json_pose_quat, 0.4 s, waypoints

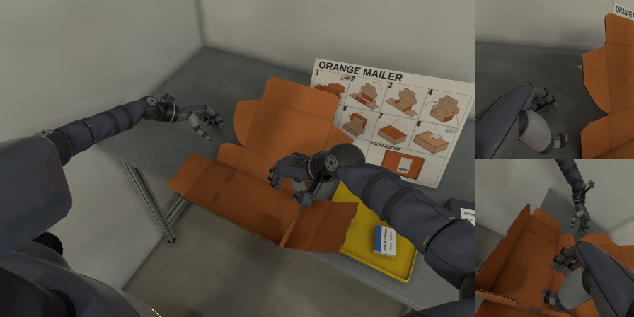R 524 -61 998, 1 5 -100, 17 98 5, 37, tips 15 21 124, 21 73 125, 4 73 125, -13 74 122, -28 76 110. L 673 267 918, -4 -75 -65, -100 5 0, 43, tips 15 -18 124, 21 -76 125, 4 -76 125, -13 -77 122, -28 -79 109. Base. Camera 111 -223 1675, 51 37 -78, 51 -86 -7
{"right": {"position": [0.524, -0.061, 0.998], "rotation": [0.003, 0.084, 0.996, 0.027], "gripper": 0.037, "thumb": [0.015, 0.021, 0.124], "index": [0.021, 0.073, 0.125], "middle": [0.004, 0.073, 0.125], "ring": [-0.013, 0.074, 0.122], "little": [-0.028, 0.076, 0.110]}, "left": {"position": [0.673, 0.267, 0.918], "rotation": [0.301, 0.626, -0.660, 0.286], "gripper": 0.043, "thumb": [0.015, -0.018, 0.124], "index": [0.021, -0.076, 0.125], "middle": [0.004, -0.076, 0.125], "ring": [-0.013, -0.077, 0.122], "little": [-0.028, -0.079, 0.109]}, "base": [0.000, 0.000, 0.000]}

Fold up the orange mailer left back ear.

{"right": {"position": [0.527, -0.024, 0.915], "rotation": [0.002, 0.084, 0.996, 0.000], "gripper": 0.038, "thumb": [0.015, 0.020, 0.124], "middle": [0.004, 0.074, 0.125], "little": [-0.028, 0.077, 0.110]}, "left": {"position": [0.701, 0.260, 0.909], "rotation": [0.372, 0.600, -0.603, 0.373], "index": [0.021, -0.076, 0.126], "little": [-0.028, -0.078, 0.109]}}
